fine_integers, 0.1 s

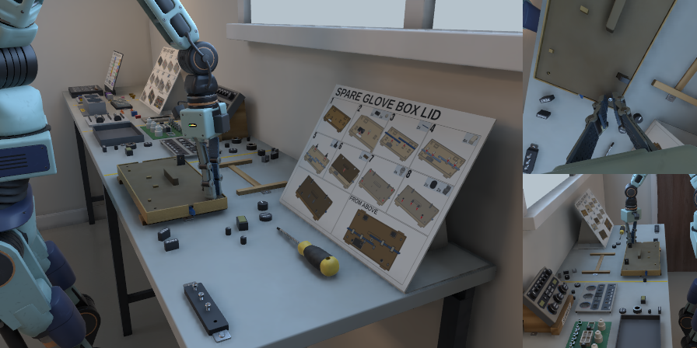R 405 -208 57, 5 -5 -100, 77 64 0, 13. Base. Camera 87 -1110 422, 41 85 -33, 90 -44 -1
40466,-20755,5745,13106,27857,-401,1312,0,0,0

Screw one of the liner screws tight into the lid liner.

40464,-20753,5648,13182,27815,-385,715,-4,1,0
